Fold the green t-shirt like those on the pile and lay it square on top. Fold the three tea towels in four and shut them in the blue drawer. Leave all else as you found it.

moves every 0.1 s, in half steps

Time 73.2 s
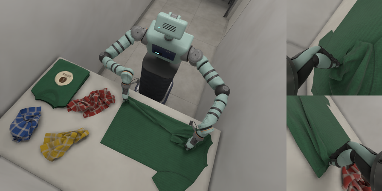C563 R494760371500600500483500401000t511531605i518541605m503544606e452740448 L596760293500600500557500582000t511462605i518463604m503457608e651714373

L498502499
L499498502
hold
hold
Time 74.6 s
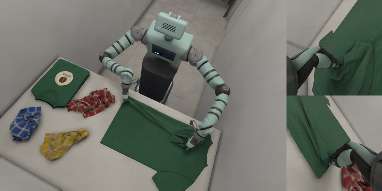C563 R494760371500600500483500401000t511531605i518541605m503544606e452740448 L596758294500600500557500582000t511462605i518463604m503457608e652713374

R504484516 L513442533500506500500
R506482517 L515440539500506500500
R506484517 L517442542500506500500
R508484518 L519444543501506498500
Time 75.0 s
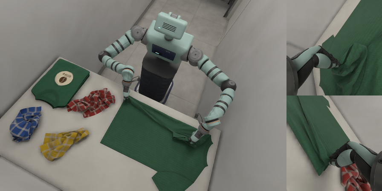C563 R496757374500600500483500401000t511531605i518541605m503544606e451738448 L600746302500600499561501579000t511462605i518463604m503457608e659706379

R508484518 L520446546501506498500
R507486520 L519450550502506501500
R506488522 L520456553502506501500
R508488523e499502502 L524460555502506501500
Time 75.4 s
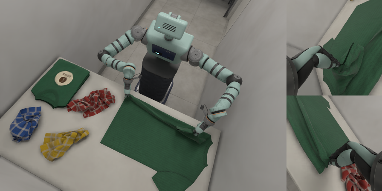C563 R498755378500600500483500401000t511531605i518541605m503544606e450736449 L605736312500600500564500576000t511462605i518463604m503456608e667700386

R509490521 L525462556502506501500
R509492521 L524466558500506500500
R508490523 L525468561500506500500
R508492523 L525470561503506499500
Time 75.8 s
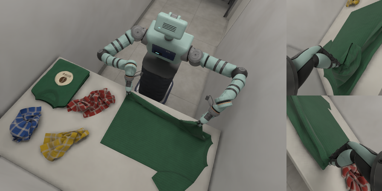C563 R500753382500600500483500401000t511531605i518541605m503544606e449735450 L610729325500600499568501574000t511462605i518463604m503456608e675694397

R509492521 L526476559503506499500
R506494517 L520484546
R505496512 L512488532500502500500
L506492517500502500500
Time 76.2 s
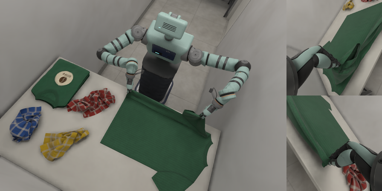C563 R501752386500600500483500401000t511531605i518541605m503544606e448734450 L615725334500600500570500572000t511462605i518463604m503456608e679689406

R500496504
hold
hold
hold
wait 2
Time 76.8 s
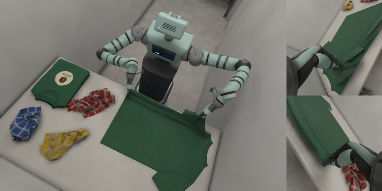C563 R501752386500600500483500401000t510531605i518541605m503544606e448733450 L615725335500600500570500571000t511462605i518463604m503456608e679689407

R499498502
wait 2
R497496498 L493500492
R495498493 L488504477500498500500
R492500486 L482508464500494500500
